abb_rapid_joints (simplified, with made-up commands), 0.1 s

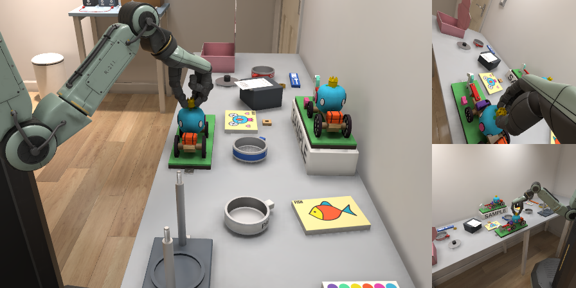R joints -82 3 128 -6 -91 10, 149 471 153, -2 5 -100, 35 94 4, 14, tips 19 38 149, 31 71 150, 8 71 150, -13 51 67. Torso joints 654. Base. Camera 802 -231 558, -55 68 -49, 78 63 0
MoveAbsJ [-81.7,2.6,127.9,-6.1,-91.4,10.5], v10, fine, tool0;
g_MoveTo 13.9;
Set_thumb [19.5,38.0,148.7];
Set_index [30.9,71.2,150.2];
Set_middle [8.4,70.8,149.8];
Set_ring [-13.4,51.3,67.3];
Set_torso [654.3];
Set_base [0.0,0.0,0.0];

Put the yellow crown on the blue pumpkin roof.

MoveAbsJ [-81.7,2.5,127.8,-6.1,-91.2,10.5], v10, fine, tool0;
g_MoveTo 0.1;
Set_thumb [21.8,47.2,146.5];
Set_index [29.4,63.5,147.6];
Set_middle [8.3,69.0,149.2];
Set_ring [-13.4,51.3,67.2];
Set_base [-0.1,0.0,0.0];
